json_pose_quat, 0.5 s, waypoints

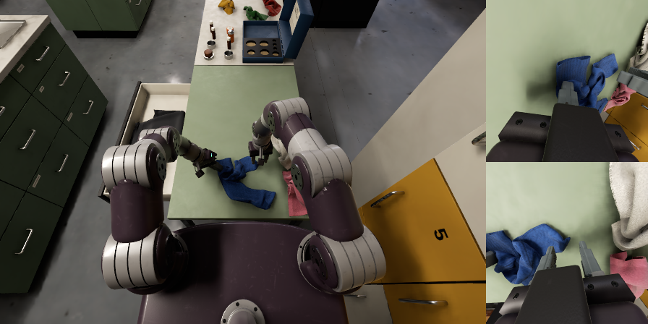R 510 -73 175, 0 -1 -100, 14 -99 1, 47. L 483 108 145, 1 -58 -82, 0 -82 58, 0. Base. Head 0 60. Camera 11 1 1028, 50 0 -87, 0 -100 0
{"right": {"position": [0.510, -0.073, 0.175], "rotation": [0.005, 0.998, 0.070, -0.002], "gripper": 0.047}, "left": {"position": [0.483, 0.108, 0.145], "rotation": [0.303, 0.953, 0.000, 0.006], "gripper": 0.000}, "base": [0.000, 0.000, 0.000], "head": [0.000, 1.049]}

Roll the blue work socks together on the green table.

{"right": {"position": [0.511, -0.063, 0.141], "rotation": [0.002, 0.998, 0.070, 0.000], "gripper": 0.035}, "left": {"position": [0.483, 0.107, 0.145]}}
